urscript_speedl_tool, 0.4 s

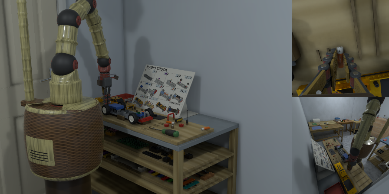R -263 655 2420, 0 100 0, -56 0 83, 13. Camera 697, 0 25 97, 100 1 0

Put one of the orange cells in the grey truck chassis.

speedl(in_tool([0.000, -0.008, -0.082, 0.00, 0.00, 0.11]), a=5)
rq_move(255)
